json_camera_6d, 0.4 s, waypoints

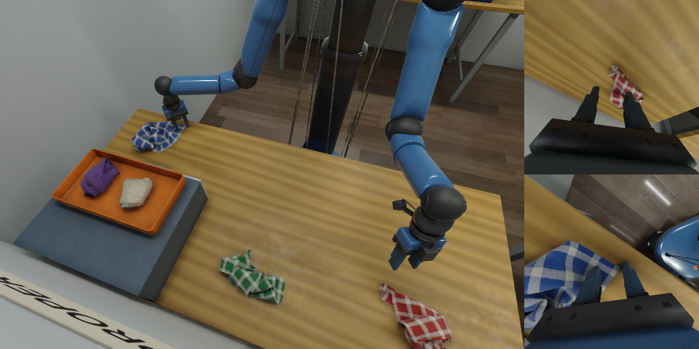R -373 -228 1197, 4 54 84, 91 -37 19, 38. L 374 233 680, -1 77 64, 100 -5 8, 44. Base. Camera 885, -4 -54 -84
{"right": {"position": [-0.373, -0.228, 1.197], "rotation": [-0.417, -0.758, 0.502, 0.908, -0.372, 0.193], "gripper": 0.038}, "left": {"position": [0.374, 0.233, 0.680], "rotation": [-0.097, -0.636, 0.766, 0.995, -0.052, 0.083], "gripper": 0.044}, "base": [0.000, 0.000, 0.000]}

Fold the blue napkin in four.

{"right": {"position": [-0.373, -0.226, 1.200], "rotation": [-0.417, -0.757, 0.502, 0.908, -0.373, 0.191], "gripper": 0.033}, "left": {"position": [0.374, 0.233, 0.680], "rotation": [-0.104, -0.635, 0.765, 0.994, -0.056, 0.089], "gripper": 0.044}, "base": [0.000, 0.000, 0.000]}
